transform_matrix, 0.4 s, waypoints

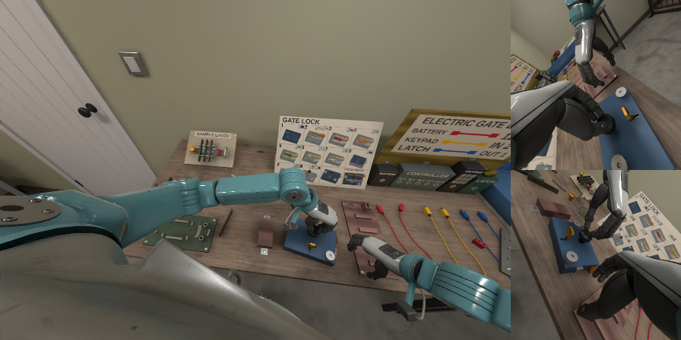R 365 -184 66, 0 0 -100, 71 70 0, 60, tips 15 9 125, 21 84 125, 4 84 126. L 390 -38 89, 1 0 -100, -35 94 0, 11, tips 16 -34 124, 21 -60 125, 4 -61 125. Base. Camera 105 35 618, 59 30 -75, 45 -89 0
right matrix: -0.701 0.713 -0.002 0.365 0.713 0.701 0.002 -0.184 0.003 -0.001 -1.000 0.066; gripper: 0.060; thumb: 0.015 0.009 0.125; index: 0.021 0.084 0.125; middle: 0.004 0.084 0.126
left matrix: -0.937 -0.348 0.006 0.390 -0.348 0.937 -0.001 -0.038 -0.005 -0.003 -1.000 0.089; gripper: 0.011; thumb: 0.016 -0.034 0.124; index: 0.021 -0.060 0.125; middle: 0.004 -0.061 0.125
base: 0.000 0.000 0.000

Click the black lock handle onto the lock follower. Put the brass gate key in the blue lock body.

right index: 0.021 0.085 0.125; middle: 0.004 0.085 0.126
left matrix: -0.937 -0.348 0.006 0.390 -0.348 0.937 -0.001 -0.038 -0.005 -0.003 -1.000 0.080; gripper: 0.012; thumb: 0.015 -0.033 0.125; index: 0.021 -0.060 0.126; middle: 0.004 -0.060 0.126
